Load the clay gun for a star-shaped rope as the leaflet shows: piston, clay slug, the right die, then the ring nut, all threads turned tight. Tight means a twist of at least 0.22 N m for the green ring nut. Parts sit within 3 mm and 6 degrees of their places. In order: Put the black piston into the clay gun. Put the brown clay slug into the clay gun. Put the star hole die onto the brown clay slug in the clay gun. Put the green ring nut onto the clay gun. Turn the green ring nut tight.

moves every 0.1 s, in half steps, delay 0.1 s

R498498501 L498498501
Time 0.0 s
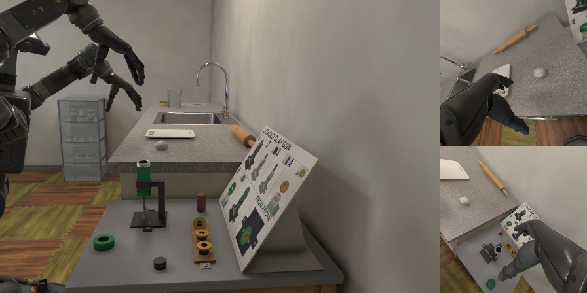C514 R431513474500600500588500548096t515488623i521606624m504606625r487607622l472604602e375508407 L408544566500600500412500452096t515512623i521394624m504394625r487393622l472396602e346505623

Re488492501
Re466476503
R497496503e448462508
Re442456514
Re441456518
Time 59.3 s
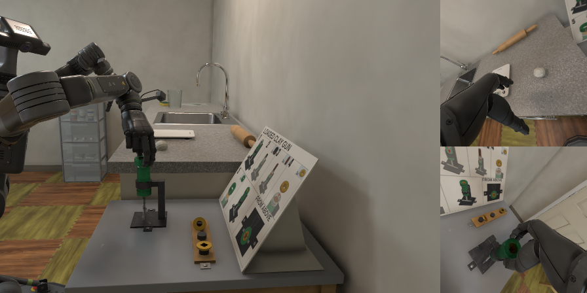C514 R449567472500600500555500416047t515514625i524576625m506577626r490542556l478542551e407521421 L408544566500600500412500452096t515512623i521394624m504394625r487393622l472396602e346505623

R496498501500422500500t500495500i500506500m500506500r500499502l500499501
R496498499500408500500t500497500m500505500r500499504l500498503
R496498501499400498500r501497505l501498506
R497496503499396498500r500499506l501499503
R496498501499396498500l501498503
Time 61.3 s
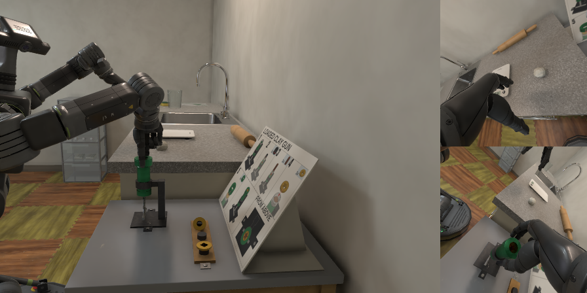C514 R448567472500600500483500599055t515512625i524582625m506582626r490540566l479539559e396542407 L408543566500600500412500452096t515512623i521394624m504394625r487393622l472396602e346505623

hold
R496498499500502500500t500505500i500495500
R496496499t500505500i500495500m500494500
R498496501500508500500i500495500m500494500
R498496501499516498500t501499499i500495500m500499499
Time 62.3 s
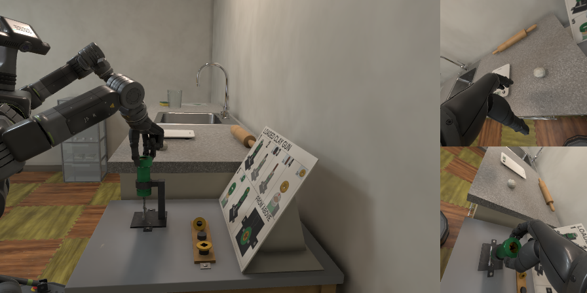C514 R448568472500600499546501589042t515518624i524575625m507576625r490540563l479539557e388550402 L408544566500600500412500452096t515512623i521394624m504394625r487393622l472396602e346505623

R501496502502608499500r500500497l501501498
R500496500500608500500t501517497l500500498
R500498500500606500500r500500497l500500498
R500498500499608498500
R500498500499608498500
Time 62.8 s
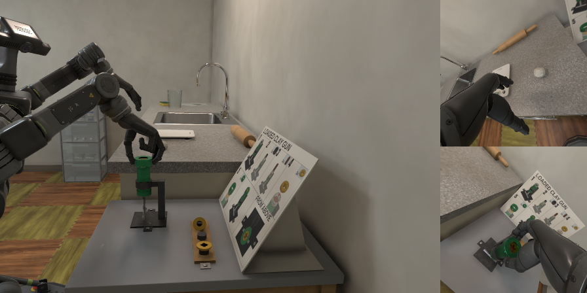C514 R448568472500600500599500517042t516518624i524574625m506575626r490540559l479540554e390548403 L408544566500600500412500452096t515512623i521394624m504394625r487393622l472396602e346505623

R499498498500608500500m500490497r500501497l500501498e561436544
R499498498502608499500e562430552
R499496498499602498500
R499498498499588498500e548438555
R498498501500578500500t499518497r499501499l500501499e532428549
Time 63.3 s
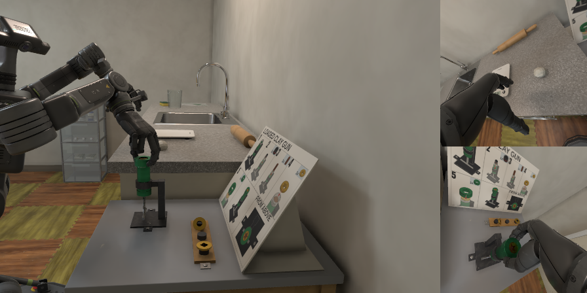C514 R449568472500600500576500435042t515517624i524573625m506575625r490541557l478541552e405532415 L408544566500600500412500452096t515512623i521394624m504394625r487393622l472396602e346505623

R498496499500556500500e513434534
R498496499500528500500
R498496499500508500500
hold
hold
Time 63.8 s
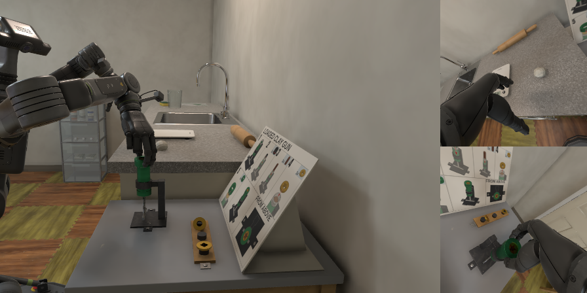C514 R449568472500600500556500417042t514516624i524573625m506574625r490542556l478542551e407524420 L408544566500600500412500452096t515512623i521394624m504394625r487393622l472396602e346505622

Rt501513498i499496499m500494499r500501500
R496498499500496500500t500504500i500499500m500498500r500501500
R496498499500492500500t500499500i500501500m500501500r500499500
R496498501500484500500t500499500i500501500m500502500r500499500
R496498501500464500500t499499500i500502500m500502500
R497498503500442500500t499498500i500503500m500503500
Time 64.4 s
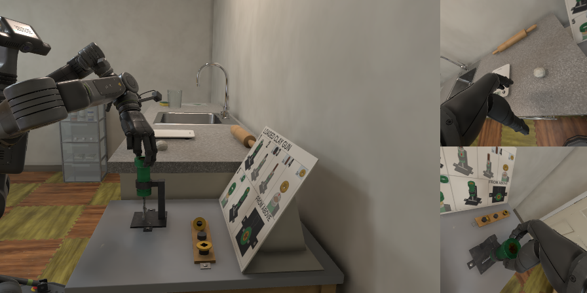C514 R449568472500600500563500422046t515514625i524574626m506576626r490541556l478542551e406524419 L408544566500600500412500452096t515512623i521394624m504394625r487393622l472396602e346505622

R497498503500418500500t499495500i500508500m500506500r500500502l500499501
R497498503500398500500i500507500r500500504l500498504
R496496501500386500500t500499500r500499503l501497504
R496496501500384500500t501501500r500499506l501499505
R496498501500382500500
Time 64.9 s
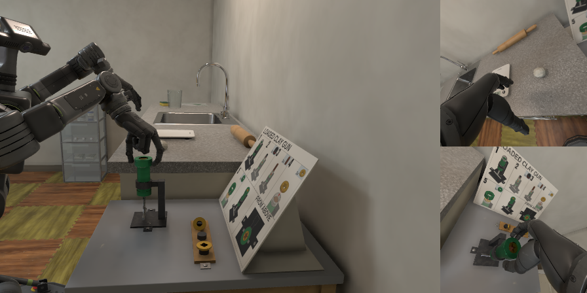C514 R448568472499600499600501501057t514510625i524582626m506582626r490541560l478539555e393545404 L408544566500600500412500452096t515512623i521394624m504394625r487393622l472396602e346505623

R496498501502384499500r500500504l500500503e453554473
R496496501502384499500t500501500r500500502l501499502
R496496501502386499500r500500502l500500502
R496496501502384499500r500500502
R496498501502384499500l500500501
